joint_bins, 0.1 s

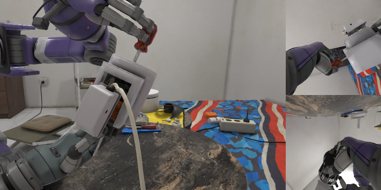R joints 83 2 -27 68 -51 52 -49, 701 108 240, 55 46 69, -41 88 -26, 75, tips 24 5 124, 21 95 126, 4 94 125, -12 93 122. L joints 137 29 -62 99 -155 96 173, 730 165 400, 50 72 -48, -83 56 -3, 18, tips 15 -30 124, 24 -64 125, 6 -63 125, -10 -43 55. Torso joints 52. Camera 960 -124 375, -60 77 -23, 79 62 2

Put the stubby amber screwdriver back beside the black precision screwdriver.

128 128 128 128 128 128 128 161 128 128 128 128 128 128 128 128 128 128 128 128 128 128 128 129 128 129 129 9 128 128 128 128 128 128 128 128 128 128 128 128 128
